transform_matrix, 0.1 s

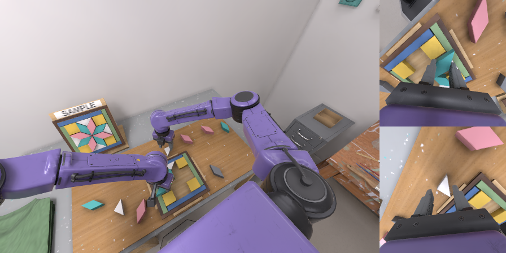R 521 -154 66, -1 1 -100, -72 -69 0, 48. L 334 -49 85, 0 1 -100, 76 65 1, 33. Base. Camera 115 -42 720, 53 -34 -77, -54 -84 0
right matrix: 0.690 -0.724 -0.005 0.521 -0.724 -0.690 0.005 -0.154 -0.007 0.000 -1.000 0.066; gripper: 0.048
left matrix: -0.646 0.763 0.001 0.334 0.763 0.646 0.008 -0.049 0.005 0.006 -1.000 0.085; gripper: 0.033
base: 0.000 0.000 0.000

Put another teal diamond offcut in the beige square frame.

right matrix: 0.690 -0.724 -0.003 0.521 -0.724 -0.690 0.004 -0.154 -0.005 -0.001 -1.000 0.066
left matrix: -0.652 0.758 0.004 0.337 0.758 0.652 -0.002 -0.072 -0.004 0.002 -1.000 0.081; gripper: 0.000
